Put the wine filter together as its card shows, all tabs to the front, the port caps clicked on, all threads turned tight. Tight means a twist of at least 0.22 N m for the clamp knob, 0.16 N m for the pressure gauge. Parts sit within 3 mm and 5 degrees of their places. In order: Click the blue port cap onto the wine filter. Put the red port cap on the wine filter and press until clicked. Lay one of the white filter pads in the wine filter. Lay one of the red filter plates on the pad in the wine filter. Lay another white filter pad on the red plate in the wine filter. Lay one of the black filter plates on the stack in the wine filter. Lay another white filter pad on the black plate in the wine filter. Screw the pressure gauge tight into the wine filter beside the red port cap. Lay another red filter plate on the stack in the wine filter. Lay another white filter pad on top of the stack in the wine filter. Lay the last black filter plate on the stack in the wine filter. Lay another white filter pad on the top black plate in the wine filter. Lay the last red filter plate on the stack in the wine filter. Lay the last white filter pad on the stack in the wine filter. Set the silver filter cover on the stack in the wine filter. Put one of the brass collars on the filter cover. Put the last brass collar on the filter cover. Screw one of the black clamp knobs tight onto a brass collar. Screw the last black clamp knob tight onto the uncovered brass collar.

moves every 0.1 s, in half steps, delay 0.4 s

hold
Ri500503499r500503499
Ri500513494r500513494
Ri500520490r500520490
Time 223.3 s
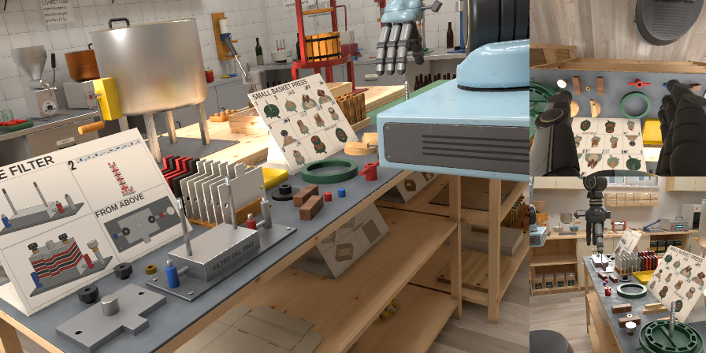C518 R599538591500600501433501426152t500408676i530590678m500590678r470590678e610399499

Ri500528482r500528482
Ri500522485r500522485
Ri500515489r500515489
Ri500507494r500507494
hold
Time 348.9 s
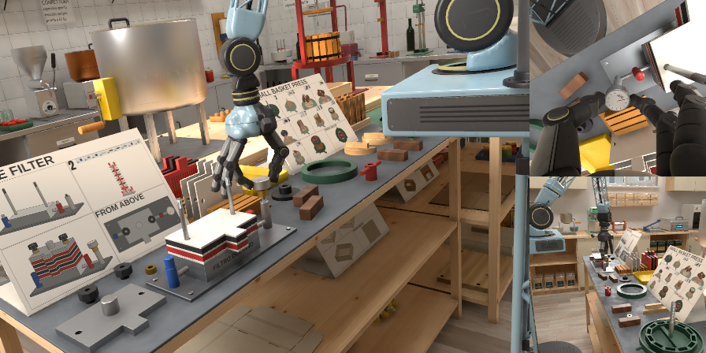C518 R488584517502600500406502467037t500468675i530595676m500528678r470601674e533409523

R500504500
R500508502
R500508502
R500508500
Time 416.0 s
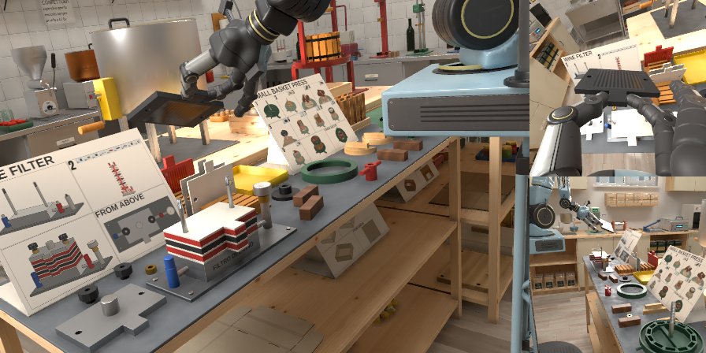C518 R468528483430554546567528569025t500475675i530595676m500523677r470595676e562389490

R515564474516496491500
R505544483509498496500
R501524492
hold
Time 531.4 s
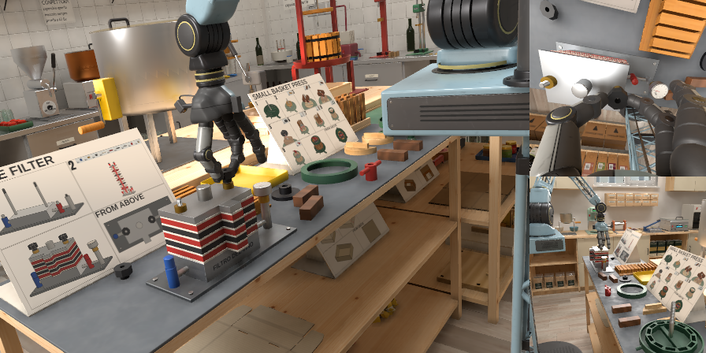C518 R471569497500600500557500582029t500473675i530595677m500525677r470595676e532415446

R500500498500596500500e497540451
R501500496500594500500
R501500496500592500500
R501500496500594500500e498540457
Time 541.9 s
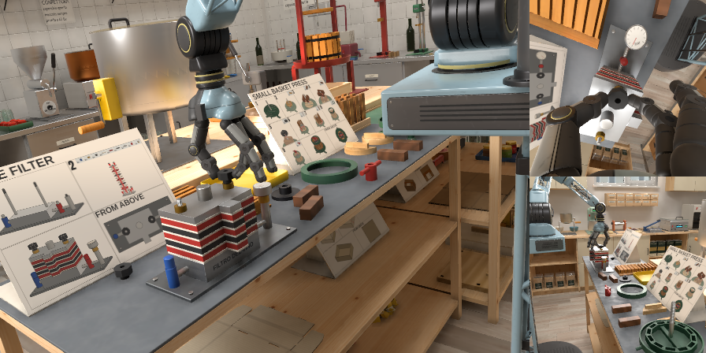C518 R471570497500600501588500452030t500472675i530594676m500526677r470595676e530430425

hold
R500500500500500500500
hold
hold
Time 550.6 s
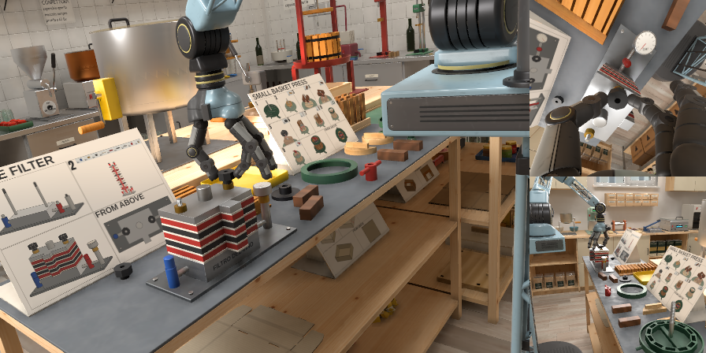C518 R471570497500600500598500479031t500471675i530595676m500526678r470594676e530428428

R500500500500494500500
R500500500500486500500
hold
hold
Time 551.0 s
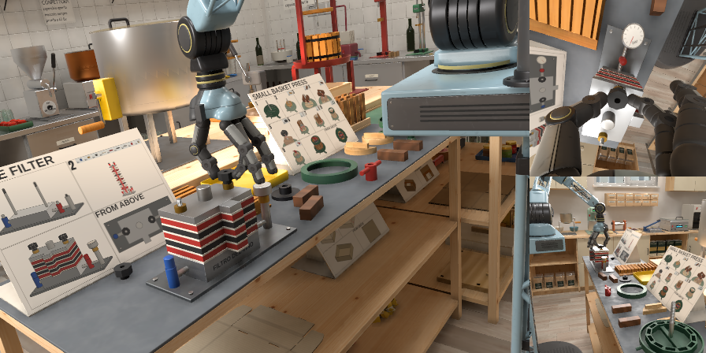C518 R471570497500600501588501453031t500471676i530595676m500526678r470594676e530431425

hold
R500500498500504500500
R500500498500508500500
R500500498500508500500
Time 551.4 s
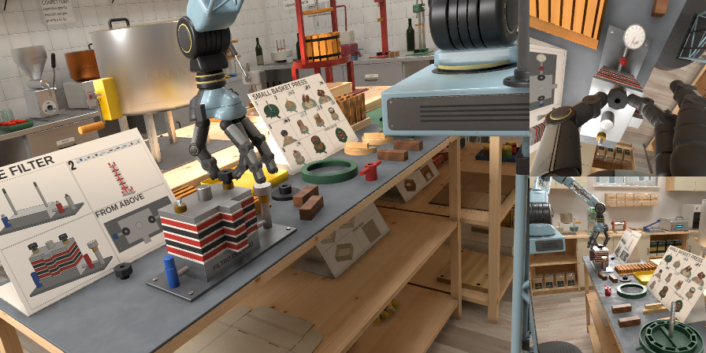C518 R471570497500600501590501457031t500471676i530595676m500526678r470594676e530430425

hold
hold
R500498498t500516495m500475490
Rt500505499m500491498
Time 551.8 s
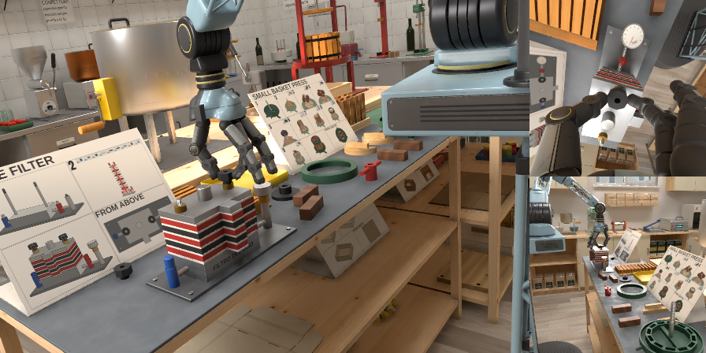C518 R471570497500600501588501453031t500471676i530595676m500526678r470594676e530431425

R500496500t500499500m500500501
Rm500501500
R500496500t500499499
R502494500m500500499
R502476500t500497500m500502499
R498458500500496500500t500493500i500510495m500507499r500510495e521482498
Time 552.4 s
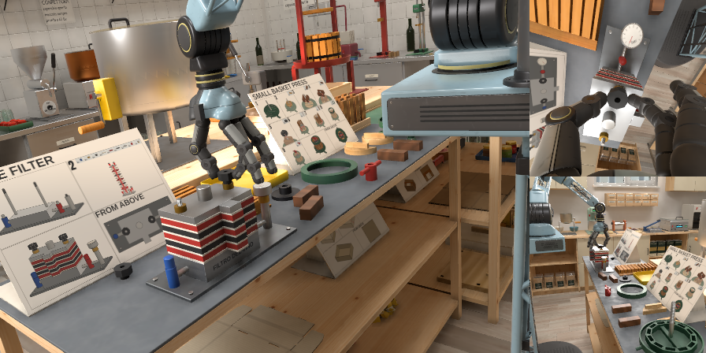C518 R471570497500600501588501452035t500470676i530595676m500528679r470594676e530431424

R480452496500476500500t500490500i500519489m500510500r500517491e517480505
R456458487500452500500t500488500i500520488m500512500r500517491e507482516
R430476483500430498500t500492500i500518487r500516489e489488528
R418490480500414500500i500511492r500514489e473496536
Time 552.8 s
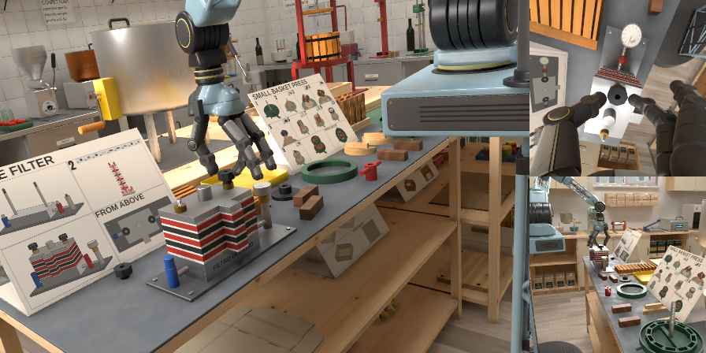C518 R471566496500600501588501452038t500468675i530595676m500529678r470594676e531430425

R421498479500404500500i500508494r500511491
R428498480500402500500i500505496
R440498483498404502500r500504497
R448498486498404502500e479488545
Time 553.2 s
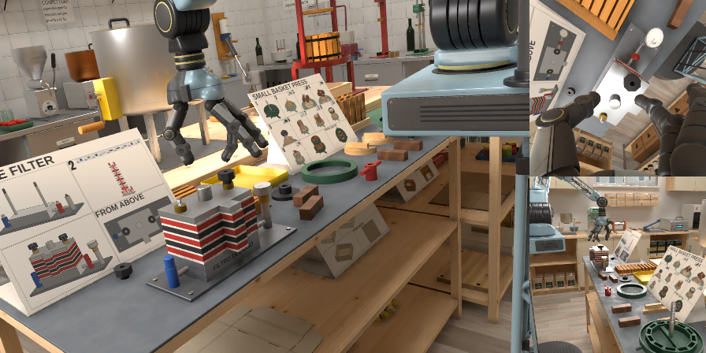C518 R460559494500600501599500488060t500457676i530617662m500541678r470614665e533426427

R455498489498404502500i500501499e482490541
R458496488500404502500
R461498491500404502500
R463500491500404502500
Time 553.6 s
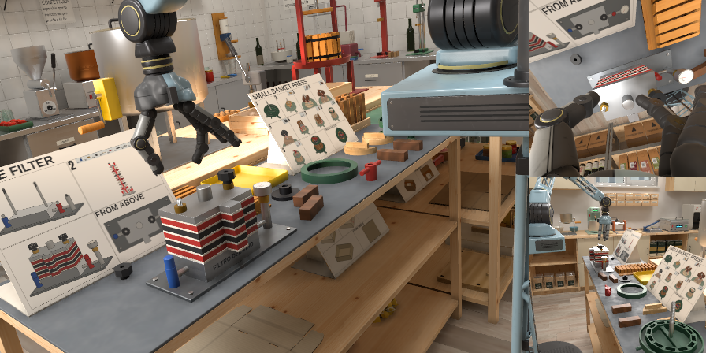C518 R446559490500600500584499554062t500456676i530624658m500542678r470624657e527425436

R465502491498404500500
R465502489498404500500e482498539
R465502491498404500500
R467502492500404502500
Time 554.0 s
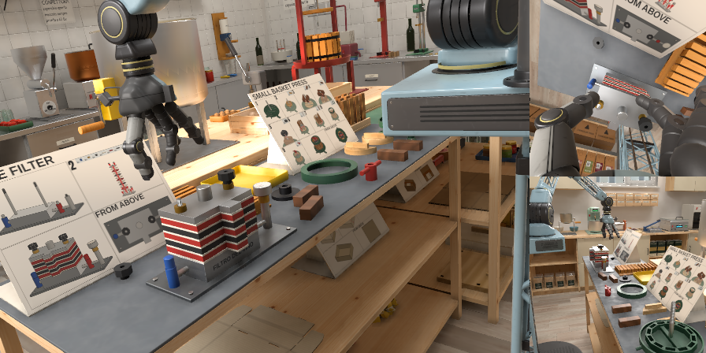C518 R438559488500600501529499596062t500456676i530624657m500542678r470625657e523423444

R467502492500404502500
R469504492498404502500
R471506492498404500500e480504539
R471506494500404500500e481506535
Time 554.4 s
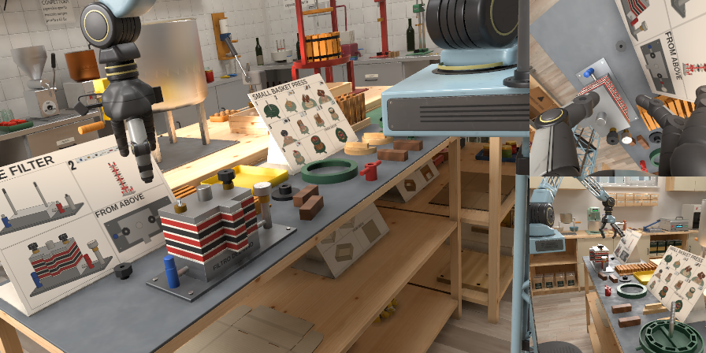C518 R430560486501600500462500592062t500456676i530624657m500542678r470625657e519423453

R471506490500404500500e481508537
R473510493498404502500e480508541
R472522495498404502500
R471540494500404500500
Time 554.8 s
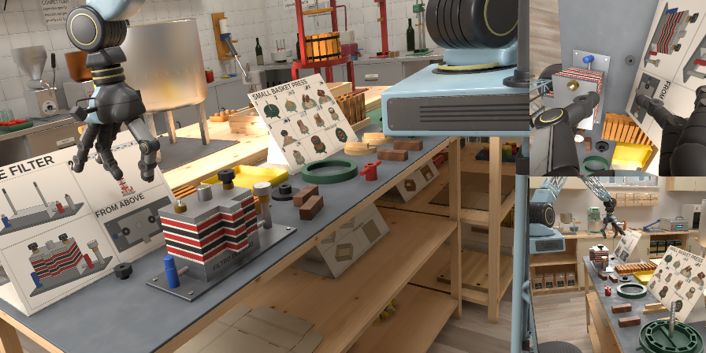C518 R424560485500600500416500554062t500456676i530624657m500542678r470625657e515423462

R469564490500404500500
R469584492498404500500
R473598493498406502500
R474604495498414502500
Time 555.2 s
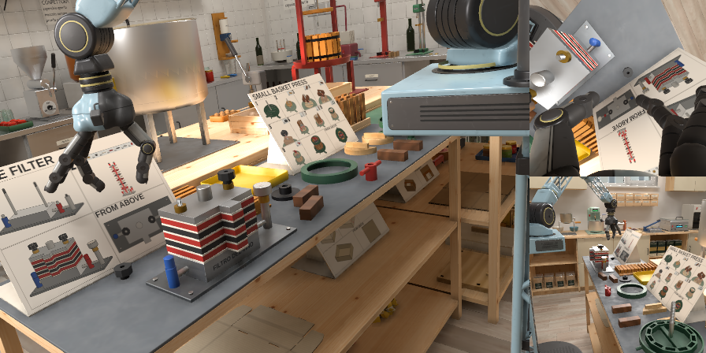C518 R418564483500600500402500479062t500456676i530624657m500542678r470625657e511425470

R481598494500434502500
R486586497500458502500e463558511
R494562497500480502500
R500540498
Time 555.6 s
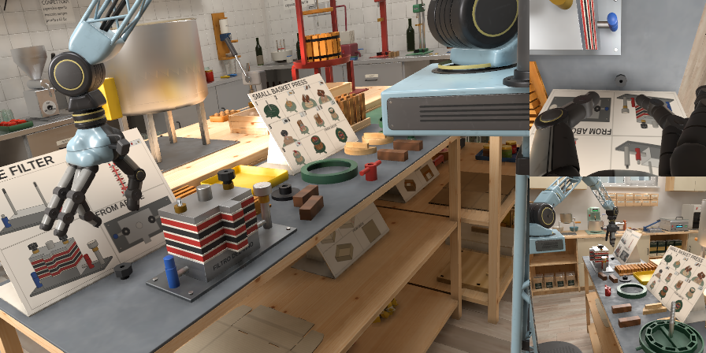C518 R412581481501600500437500422062t500456676i530624657m500542678r470625657e501435478

R500518500500500502500
hold
hold
hold
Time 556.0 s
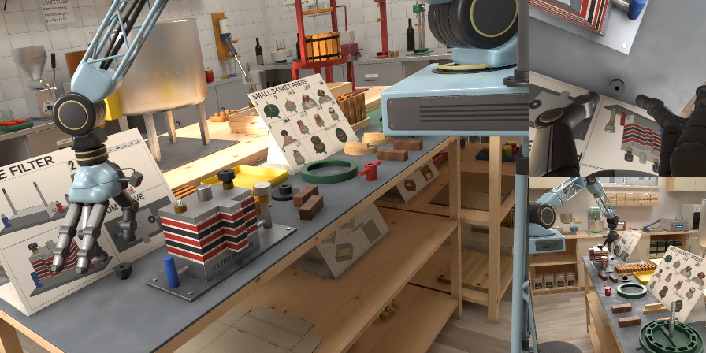C518 R409597480501600500460500408062t500456676i530624657m500542678r470625657e493448482

hold
R500514500t500501500m500499500
R502530502t500505500m500495500
R502544502t500508500m500492500
R500544502t500511500m500489500
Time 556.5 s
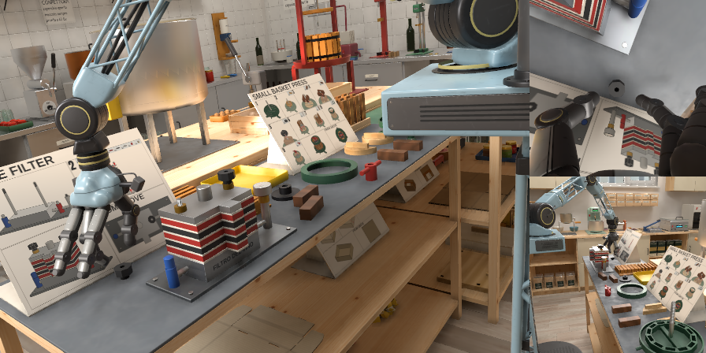C518 R409599480500600500460500408062t500456676i530624657m500542678r470625657e492449482

R502536500t500512500m500488500
R502524500t500512500m500489500
R502512500t500502499i500500501m500496499
Rt500509498i500496504m500486496r500495504
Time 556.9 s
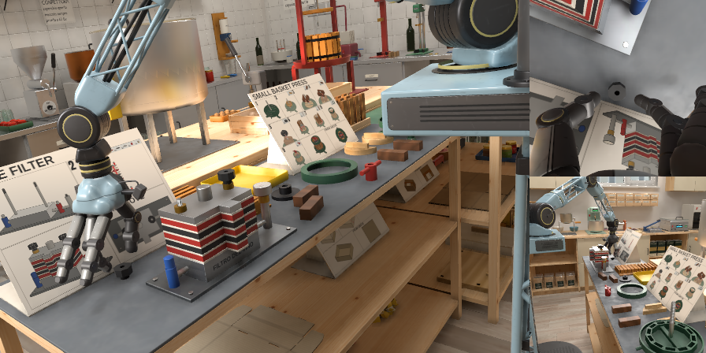C518 R409604480500600500460500408056t500460676i530624657m500538678r470625657e491452482

Rt500516495i500493506m500475491r500493506
Rt500522492i500493506m500469487r500493506
Ri500492506m500471488r500492506
Rt500521492i500492506m500470487r500492506
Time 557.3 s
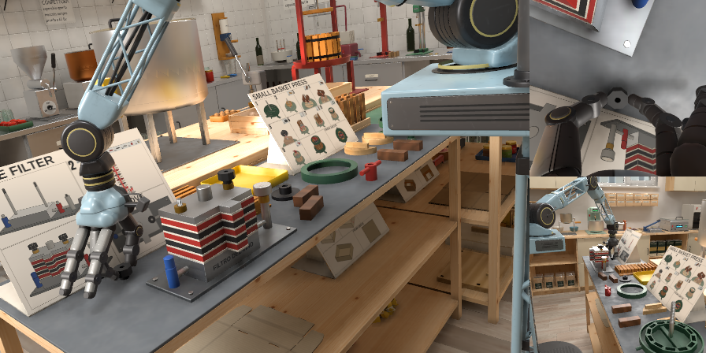C518 R409610480500600500460500408033t500471676i530625657m500527678r470625657e489456482

Ri500492506r500492506
Ri500492505r500492505
Ri500492505r500492505
Ri500492505r500492505
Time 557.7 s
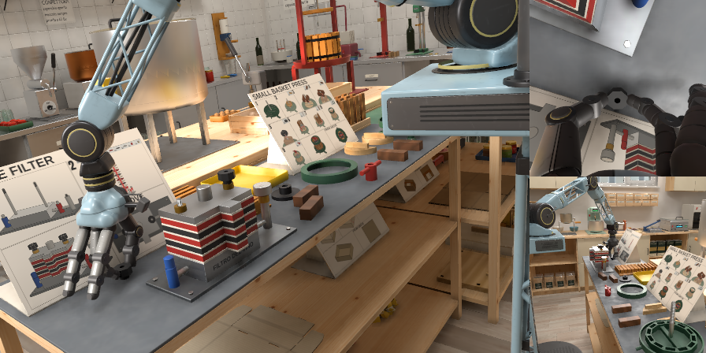C518 R409610480500600500460500408029t500472675i530617663m500525677r470617663e489456482

Ri500492505r500492505
hold
hold
R500480500
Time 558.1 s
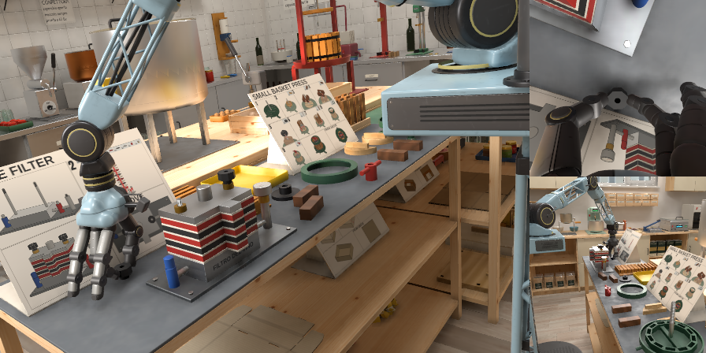C518 R409610480500600500460500408029t500473675i530607670m500525677r470607670e489456482

R500456500500498500500
R505426495500490500500
R515412487500476500500
R529410465500444500500e542428504
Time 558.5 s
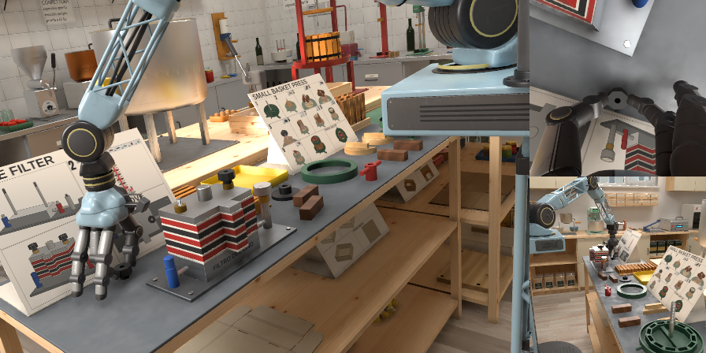C518 R409610480500600500460500408029t500473675i530600675m500525677r470600675e489456482

R545418445500412498500e543430508
R554424439500394498500e544432514
R557428446498390498500e544434525
R563432459498390498500
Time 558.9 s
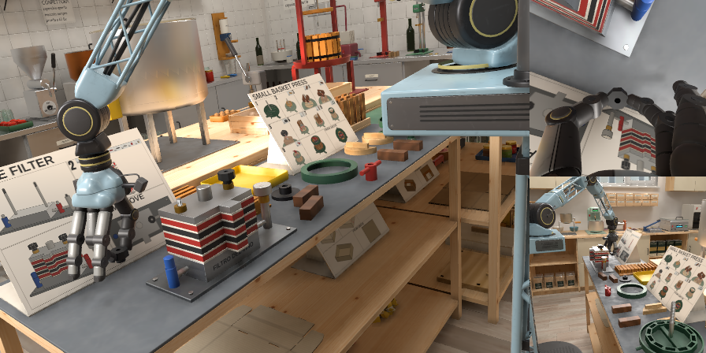C518 R410597479500600500467500406029t500473675i530599675m500525677r470599675e493447483

R566432472498392500500
R570434487500394500500
R571434501500394498500
R573436514498398498500
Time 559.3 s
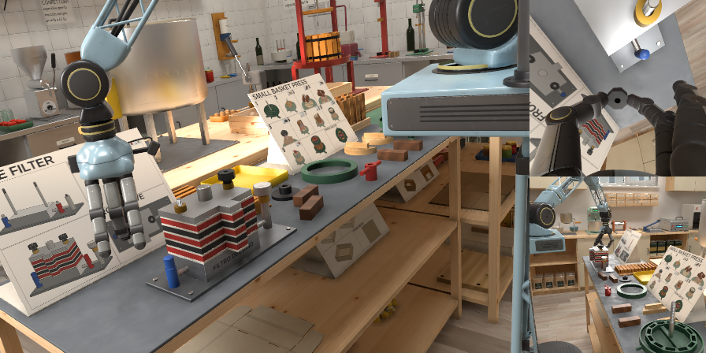C518 R420581468500600500534500406029t500473675i530599675m500525677r470599675e503432485

R571440522498402498500
R565456524498414498500e551460550
R553476520500428498500e537474540
R532502512500456498500e514496535
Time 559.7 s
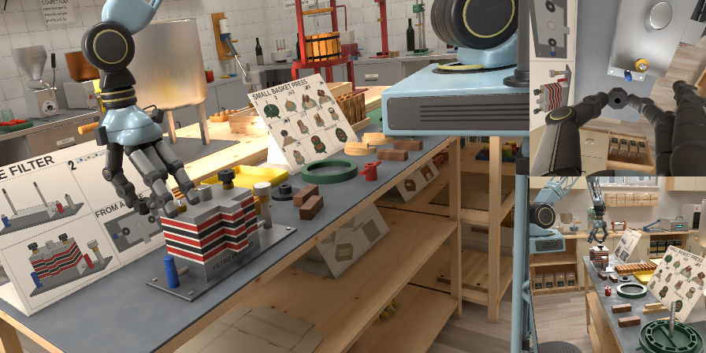C518 R432569464499600500585501448029t500473675i530599675m500525677r470599675e514419495

R515520507500480498500e491512535
R504520503e485516524
Re492508511
hold
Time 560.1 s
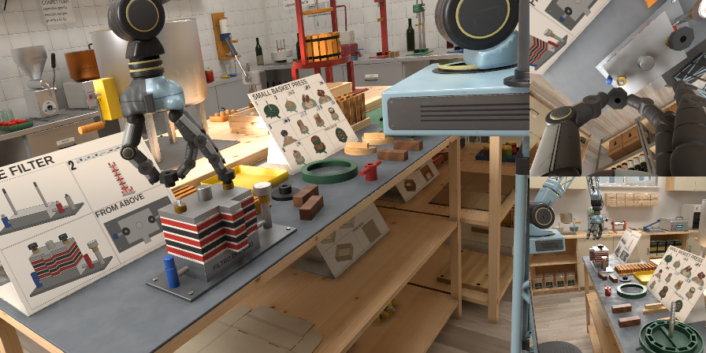C518 R446558468500600500599501511029t500473675i530599675m500525677r470599675e524411506

hold
hold
hold
hold
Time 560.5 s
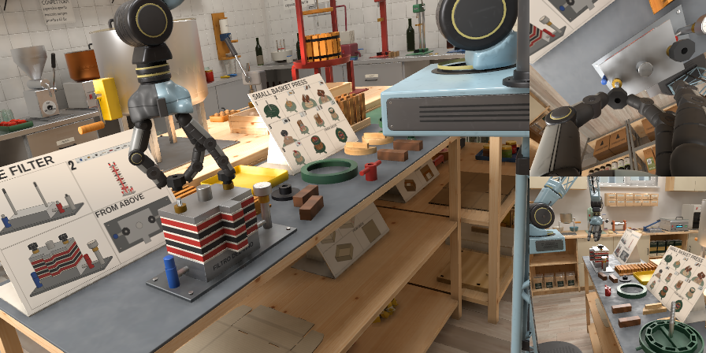C518 R449561469500600500597500525029t500473675i530599675m500525677r470599675e523413510

R499512506
R496522511500500502500
R496526511
R497518506
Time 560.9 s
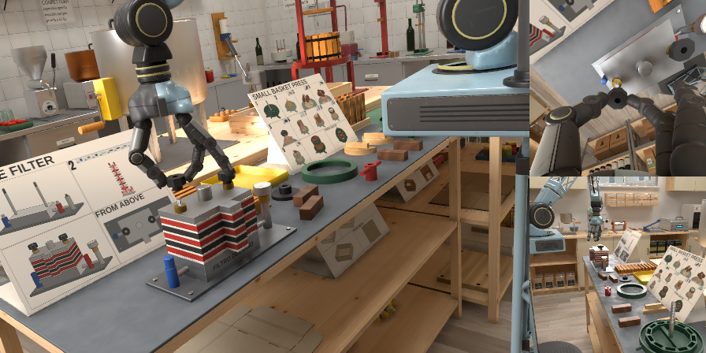C518 R449561469500600500597500525029t500473675i530599675m500525677r470599675e523413510

hold
R500502500
hold
hold
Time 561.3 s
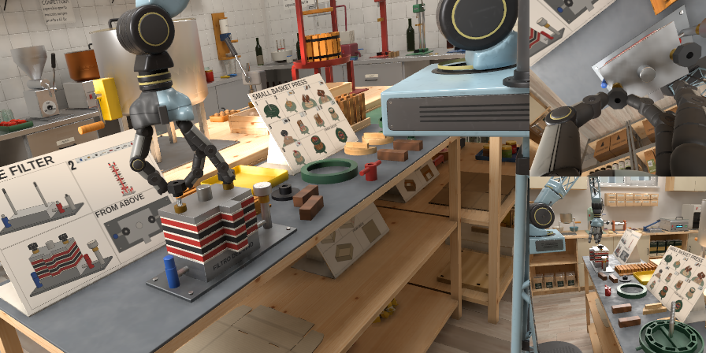C518 R448565471500600500597500525029t500473675i530599675m500525677r470599675e521415511

R500500500
R500504500
R500506500
R500508500
R500510500
R500510502
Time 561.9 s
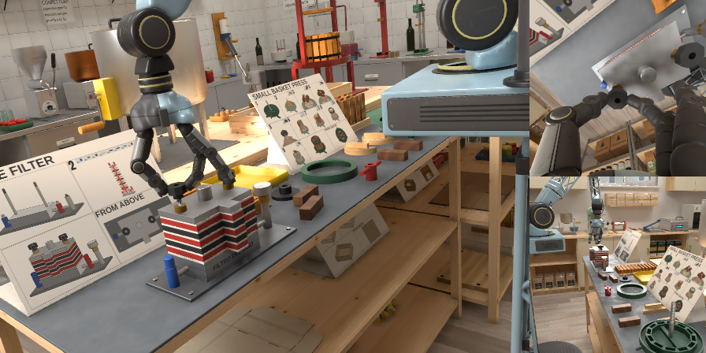C518 R448566471499600500597501525029t500473675i530599675m500525677r470599675e520415511

R500510502
R500508500
R500500500
hold
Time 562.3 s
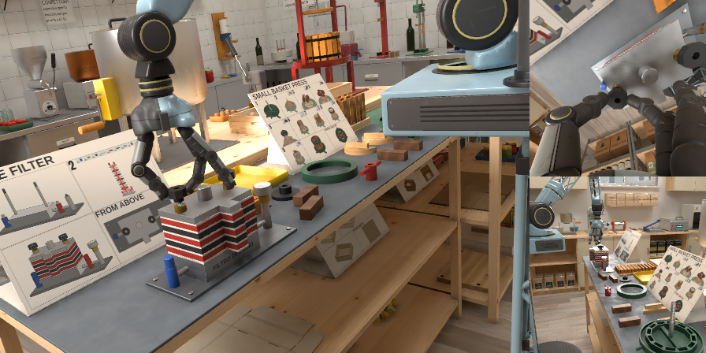C518 R448568471499600500597501525029t500473675i530599675m500525677r470599675e519416511

hold
hold
hold
hold
R500500502500508500500
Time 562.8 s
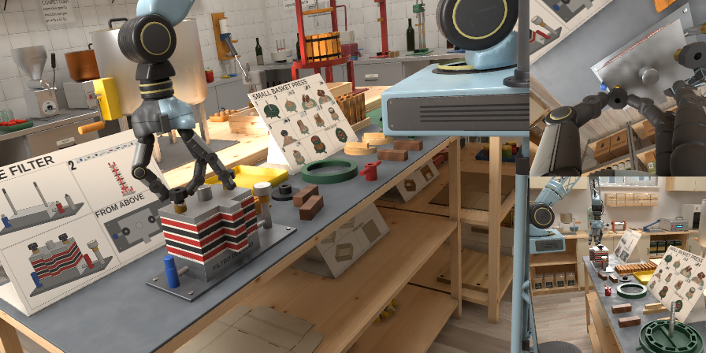C518 R448568471499600500597501525029t500473675i530599675m500525677r470599675e519417511

R500500502500520500500
R500500500500542500500
R500500500500562500500
R500500500500582500500
R500500500500598500500
R500500500502604500500
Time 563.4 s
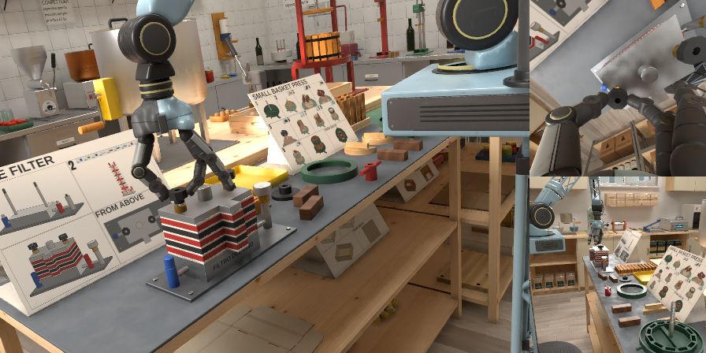C518 R448568471500600500599500516029t500473675i530599675m500525677r470599675e519416510

R500500498502606500500e507490442
R500500498500606500500
R500500498500606500500
R498500498500606500500e507494444
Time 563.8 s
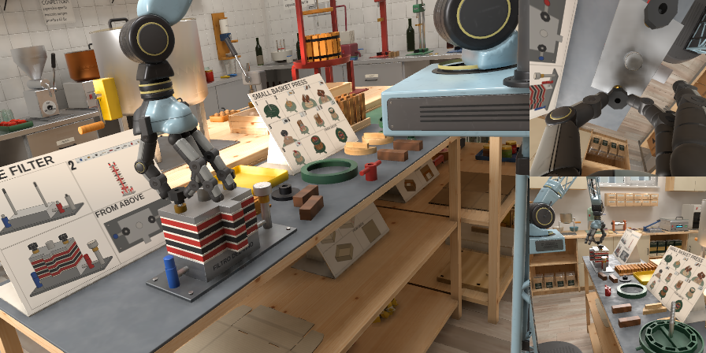C518 R448569471500600500590500456029t500473675i530599675m500525677r470599675e520414503

R498500498502608500500
R498500498502610500500
R498500498500612500500
R498500498500612500500
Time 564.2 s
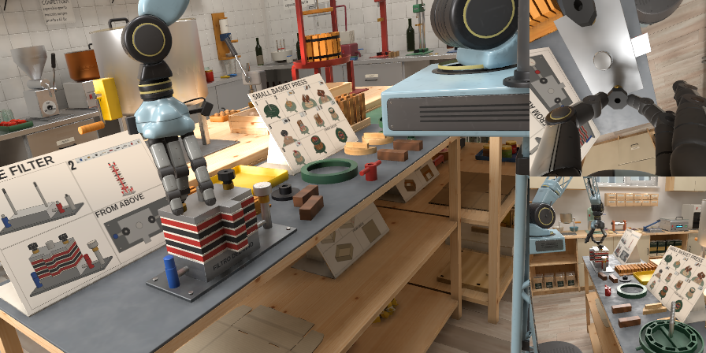C518 R448569471500600500535500406029t500473675i530599675m500525677r470599675e521412493

R498500498502610500500
R498500498502610500500e507504440
R498500498502610500500
R498500498500612500500
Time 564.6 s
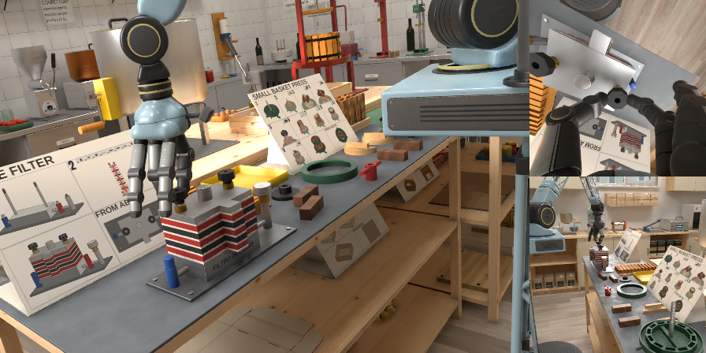C518 R448569471500600500458500409029t500472675i530599675m500524677r470599675e523412482

R498500498500612500500
R498500498502610500500
R498500498502606500500e507512442
R498500498502606500500
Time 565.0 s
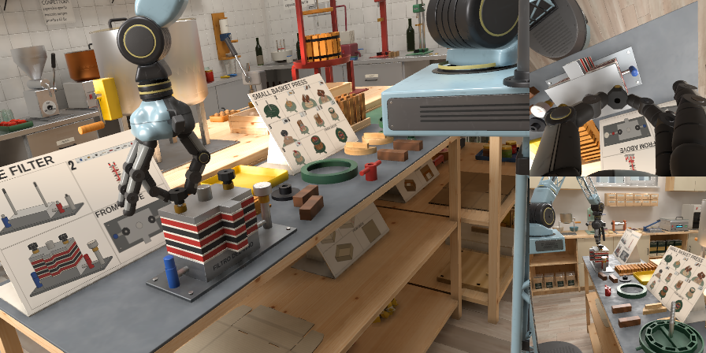C518 R448569471500600501406500466029t500472675i530599675m500524677r470599675e524412471

R498502498500606502500
R498502498500606502500
R498500498500604500500e507520444
R498502498500604498500
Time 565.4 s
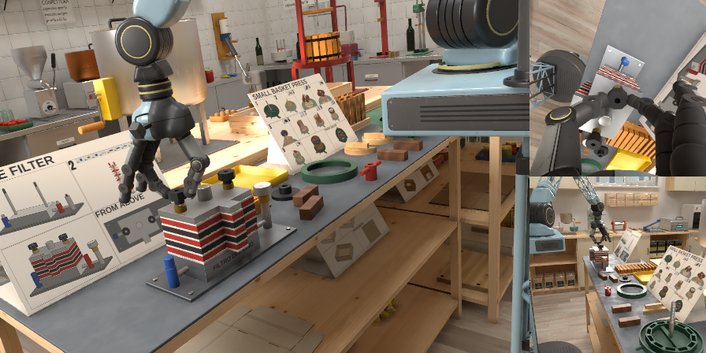C518 R448569471500600500409500542029t500472675i530599675m500524677r470599675e526414461

R498502498502606500500
R498500500502590500500
R498500500500552500500
hold
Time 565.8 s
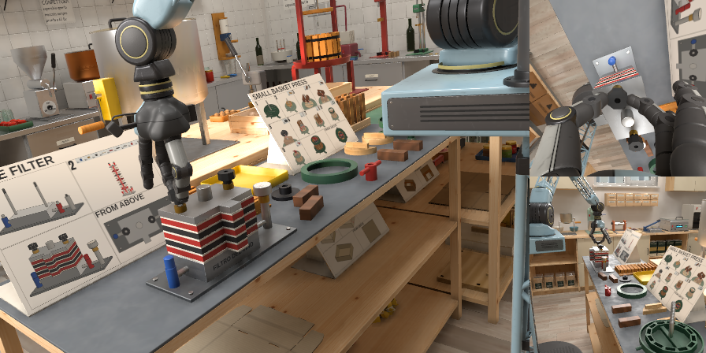C518 R448569471500600500462500593029t500472675i530599675m500525677r470599675e527417451

R498500500
hold
R500500500500500500500
hold
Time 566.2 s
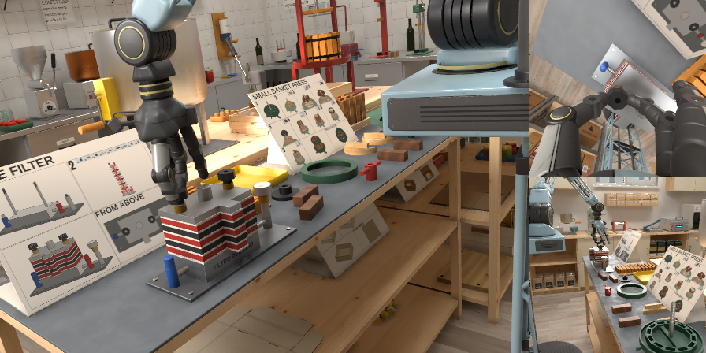C518 R448569471500600500513500599029t500473675i530599675m500525677r470599675e528420442

hold
hold
R500500500500500500500
hold
hold
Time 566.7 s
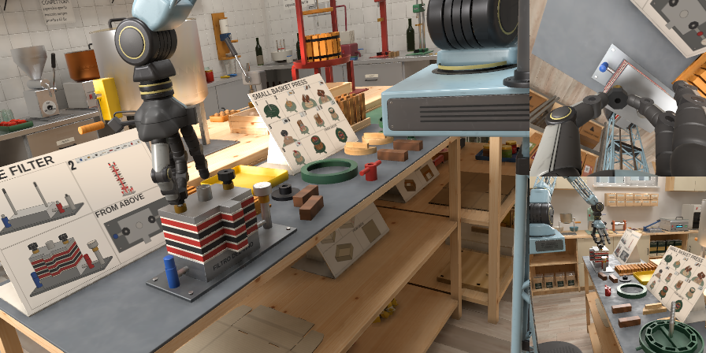C518 R448569471500600500514500599029t500473675i530599675m500525677r470599675e528420442

hold
R498500500500494500500t500517494m500475491
Rt500506498m500490497
R498500500500494500500t500499500m500499500
R498502500500492500500m500500499
R498502500500482500500t500499500m500500499
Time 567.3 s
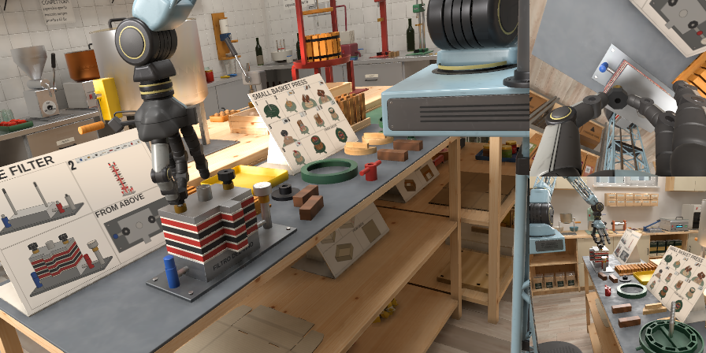C518 R448569471500600500515500599029t500473675i530599675m500525677r470599675e528420441

R498502500498466498500t500499500
R500500500498438498500t500497500m500501500
R500500502500410500500t500496500m500502500
R500500500500396502500
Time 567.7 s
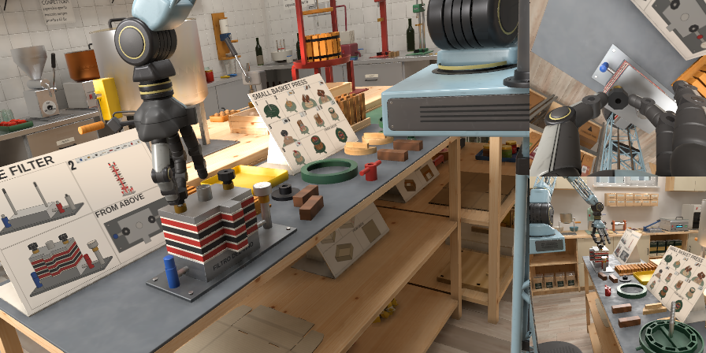C518 R448569471499600501512499599032t500472675i530599675m500527677r470599675e528420442

R502500500500392500500e493484549
R500498500498392500500i500507496m500501500r500507496
R500500500498394500500t500499501i500514491m500502501r500515491
R500498502500394500500t500498501i500515491r500519487
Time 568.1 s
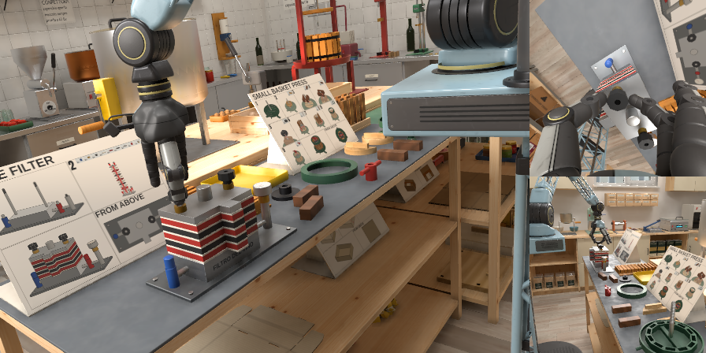C518 R448569471500600501462499592037t500469675i530599675m500529677r470599675e527418448

R502498500500394500500i500514490m500502501r500517488
R502500498500394500500i500512491r500510492e493492546
R500500500500394500500i500509492r500507494
R500500500500394498500i500506495
